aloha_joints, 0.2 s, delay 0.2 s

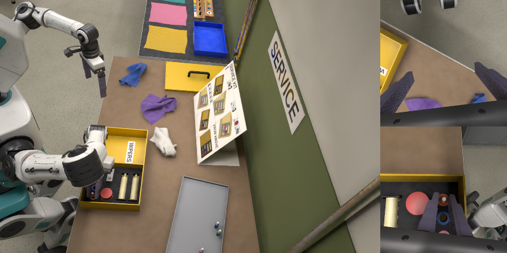R joints -29 134 21 140 -65 78 16, 210 -332 37, -33 -31 -89, -69 73 0, 20. L joints 117 20 -93 88 -65 97 -110, 437 55 184, 0 0 -100, 0 100 0, 128. Torso joints 239. Base. Camera 67 -891 1131, 47 44 -77, 78 -61 13
[2.045, 0.344, -1.625, 1.543, -1.127, 1.688, -1.927, 1.00, -0.505, 2.330, 0.365, 2.444, -1.133, 1.367, 0.285, 0.16, 0.239, 0.000, 0.000, 0.000]

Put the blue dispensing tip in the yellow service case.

[2.045, 0.344, -1.625, 1.543, -1.127, 1.688, -1.927, 1.00, -0.376, 2.303, 0.381, 2.425, -1.037, 1.477, 0.213, 0.16, 0.239, 0.000, 0.000, 0.000]
